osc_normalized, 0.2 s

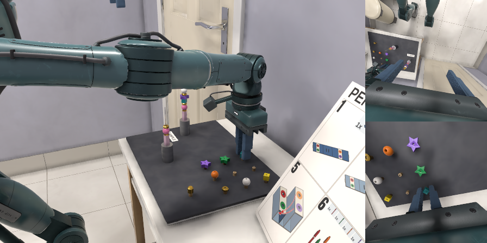R 611 -125 795, 0 -1 -100, -4 100 -1, 17. L 384 161 1130, 0 0 -100, 0 100 0, 110. Base. Camera 261 -740 1210, 28 86 -43, 95 -32 -3

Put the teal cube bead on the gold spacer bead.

[0.000, -0.003, 0.007, 0.000, 0.000, 0.000, 0.77, 0.000, 0.000, 0.000, 0.000, 0.000, 0.000, -1.00, 0.000, 0.000, 0.000]
